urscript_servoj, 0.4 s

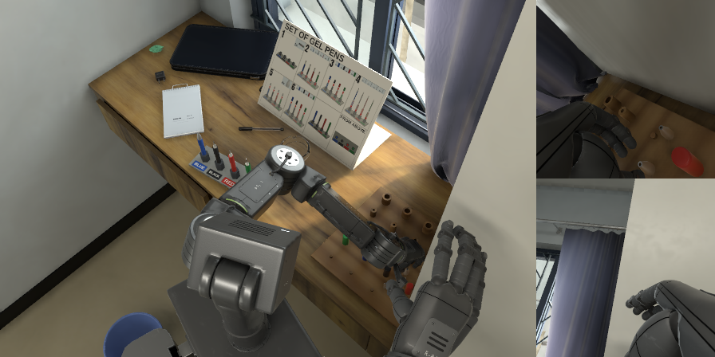R joints 54 143 14 123 -6 22 -153, 237 -122 1640, 53 74 -42, 65 -3 76, 81, tips 13 -10 103, 18 89 104, 3 90 105, -11 90 102, -24 88 86. L joints 64 36 -94 107 26 -71 84, 509 86 937, 0 0 -100, -100 1 0, 21, tips 12 -22 104, 20 -56 105, 5 -56 105, -8 -34 55, -17 -33 50. Torso joints 842. Base. Camera 5 -276 2165, 22 53 -82, 87 -49 -8
servoj([0.9509, 2.4992, 0.2458, 2.1483, -0.1001, 0.3762, -2.6774]) # right
rq_move(0) # right
set_thumb([0.013, -0.010, 0.103]) # right
set_index([0.018, 0.089, 0.104]) # right
set_middle([0.003, 0.090, 0.105]) # right
set_ring([-0.011, 0.090, 0.102]) # right
set_little([-0.024, 0.088, 0.086]) # right
servoj([1.1193, 0.6230, -1.6370, 1.8624, 0.4562, -1.2403, 1.4652]) # left
rq_move(188) # left
set_thumb([0.012, -0.022, 0.104]) # left
set_index([0.020, -0.056, 0.105]) # left
set_middle([0.005, -0.056, 0.105]) # left
set_ring([-0.008, -0.034, 0.055]) # left
set_little([-0.017, -0.033, 0.050]) # left
set_torso([0.842])
set_base([0.000, 0.000, 0.0000])

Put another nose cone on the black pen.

servoj([0.9501, 2.4994, 0.2460, 2.1483, -0.1001, 0.3756, -2.6777]) # right
servoj([1.1181, 0.6293, -1.6370, 1.8707, 0.4547, -1.2424, 1.4667]) # left
rq_move(189) # left
set_base([0.000, 0.000, -0.0002])
